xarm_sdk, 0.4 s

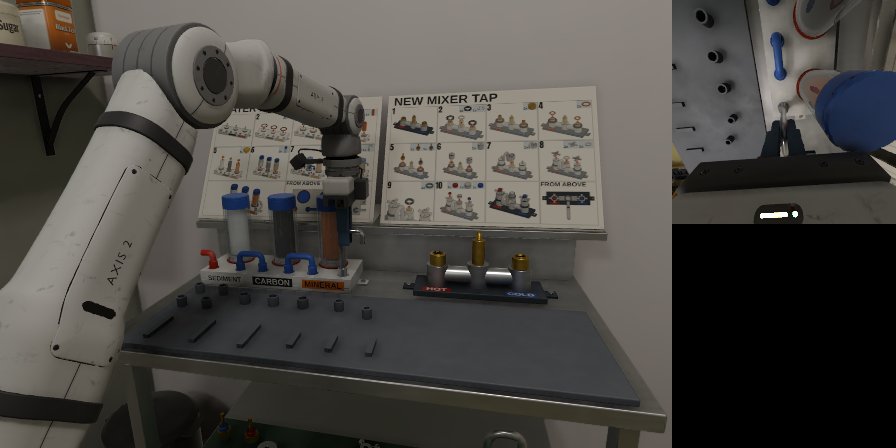R 669 -77 106, 1 0 -100, 100 8 1, 9. Camera -92 -338 343, 91 33 -25, 33 -94 -4
arm.set_servo_cartesian([668.6, -76.8, 105.8, 179.3, -0.2, 94.6])
arm.set_gripper_position(70)

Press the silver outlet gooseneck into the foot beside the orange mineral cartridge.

arm.set_servo_cartesian([670.0, -76.7, 95.0, 179.9, -0.1, 94.5])
arm.set_gripper_position(0)
